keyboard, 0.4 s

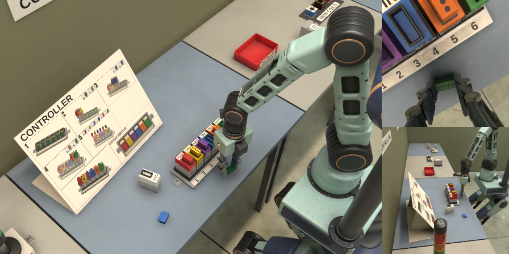R 124 1132 738, 0 100 1, 85 -1 53, 30. Base. Camera 1167, 0 79 62, 100 0 0

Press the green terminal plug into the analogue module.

> r26 w2 e4 x30
